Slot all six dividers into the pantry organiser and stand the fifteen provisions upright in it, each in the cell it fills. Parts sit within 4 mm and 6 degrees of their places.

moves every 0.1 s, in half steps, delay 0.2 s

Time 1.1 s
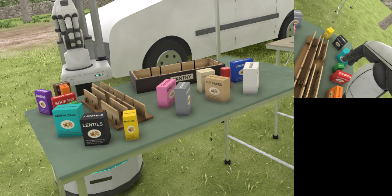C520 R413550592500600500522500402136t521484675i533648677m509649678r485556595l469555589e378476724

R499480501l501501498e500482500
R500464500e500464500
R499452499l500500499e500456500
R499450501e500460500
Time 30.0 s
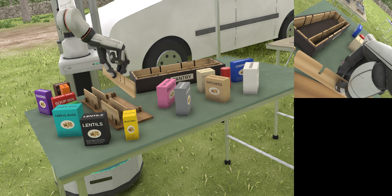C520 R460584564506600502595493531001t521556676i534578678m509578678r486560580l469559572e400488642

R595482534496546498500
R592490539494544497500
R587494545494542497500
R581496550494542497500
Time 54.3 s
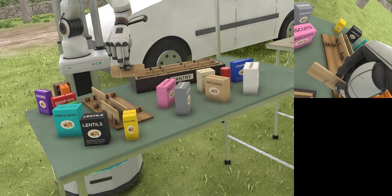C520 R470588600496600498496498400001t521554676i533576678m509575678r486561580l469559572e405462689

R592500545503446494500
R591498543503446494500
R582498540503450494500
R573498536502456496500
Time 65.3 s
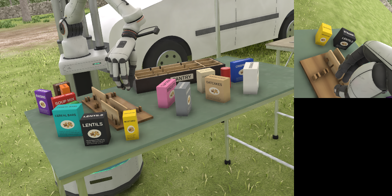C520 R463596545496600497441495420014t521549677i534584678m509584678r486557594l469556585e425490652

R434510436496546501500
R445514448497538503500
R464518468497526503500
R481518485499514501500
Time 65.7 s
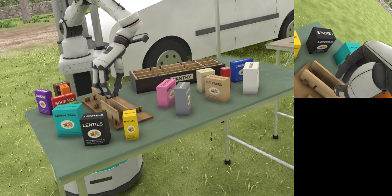C520 R449598531494600497416493445014t521549677i534584678m509584678r486557594l469556585e425507640

R492510497
hold
hold
hold
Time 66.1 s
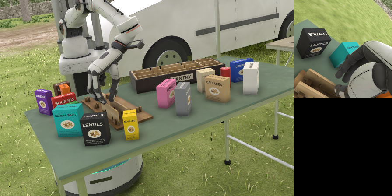C520 R446601529493600497413492451014t521549677i534584678m509584678r486557594l469556585e425512638

R499502501
R499508501
R499518501
R499524501
R499526501
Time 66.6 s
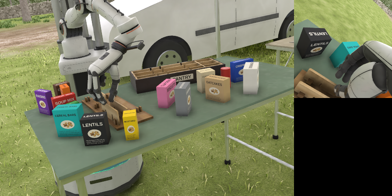C520 R447602529493600496413492451014t521549677i534584678m509584678r486557594l469556585e426513637

R499524501
R499518501
R499512501
hold
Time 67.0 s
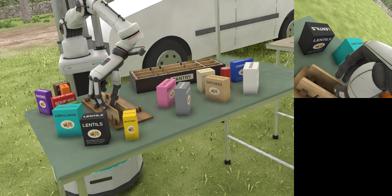C520 R447608529493600497413492451014t521549677i534584678m509584678r486557594l469556585e426516636

hold
Rt500503500i500497500m500498500
Rt500505500i500495500m500496500
Ri500495500m500496500
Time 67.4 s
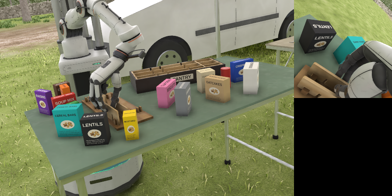C520 R447609529493600496413492451014t521549677i534584678m509584678r486557594l469556585e426516636

Rt500505500i500495500m500496500
Rt500504500i500494500m500496500
Rt500499500i500499500m500496500
Rm500495500
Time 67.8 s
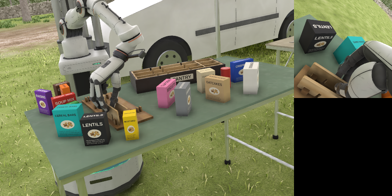C520 R447609529493600496413492451004t521554677i534578679m509579678r486557594l469556585e426516636

Rt501509497i499495498m500498499r500500499l501500499
Rt501518495i498491497m500497497r500500496l501500496
Rt502523493i498489497m499494496
Rt502520493i497489496r500500496l501501496
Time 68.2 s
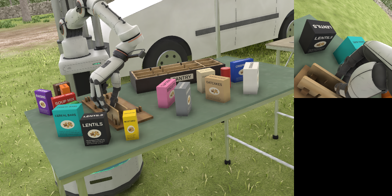C520 R447609529493600497413492451002t521553677i534577678m509577678r486557593l470556584e426516636

Rm499492496r500500496l501501496
Ri497488495r500500496
Rr500501496l500501497
Rr500501496l500501497
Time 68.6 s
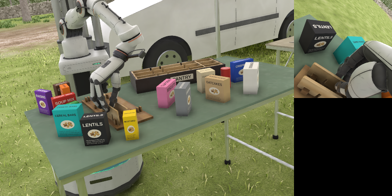C520 R447609529493600496413492451001t521555676i534577679m509578677r486557587l470557579e426516636

hold
R497490503r499501496l500501497
R497478503
R499452501
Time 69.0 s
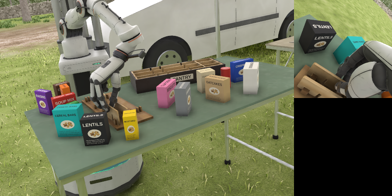C520 R447609529493600497413492451001t521555676i534577679m509577677r486558583l470558575e426516636

R501430504500498500500r500502498l500501498
R508416514500492500500
R516416526503484500500
R530430540503472500500
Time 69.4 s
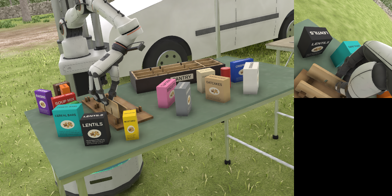C520 R447598529493600496414492450000t521555676i534576678m509578677r486559580l469559572e425508639

R542454553503460500500
R553474568504450499500
R560482575504446499500
R563486581503444497500
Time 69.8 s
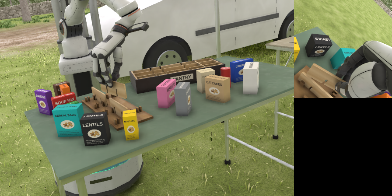C520 R456585539494600497429493429000t521555676i534576678m509578677r486560579l469560572e422490651

R564486582503442497500
R566488584504440496500
R566490581504440496500
R566494581504440496500
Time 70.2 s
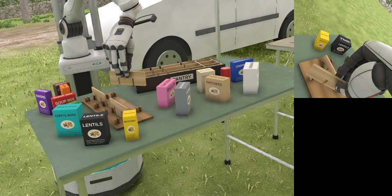C520 R470583556496600497466495406000t521555676i534576678m509578677r486560579l469560572e418476666

R564496579504442496500
R564500579504440496500
R563502578502442496500
R558502572502448496500
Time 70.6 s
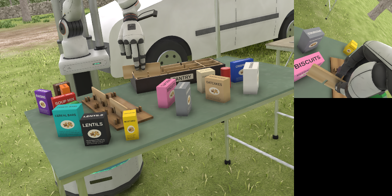C520 R485582574498600498512498401000t521555676i534576678m509578677r486560579l469560572e414469675

R552502566504452496500
R545502554503458494500
R538502546502464496500
R533502540502470496500
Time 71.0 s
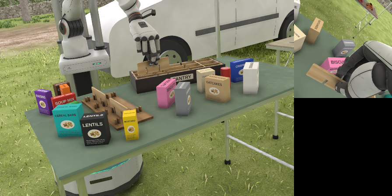C520 R498583590500600498549499413000t521555676i534576678m509578677r486560579l469560572e413467679

R529502536502474496500
R525502532503476497500
R526500530503478497500
R525500529502478496500
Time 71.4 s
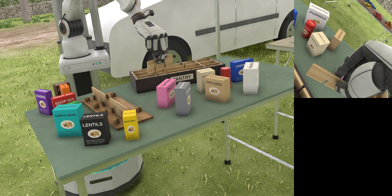C520 R506584598501600498568498426000t521555676i534576678m509578677r486560579l469560572e413467680

R523500530500478497500
R522500529501480499500
R525500529503478497500
R526502530502476496500
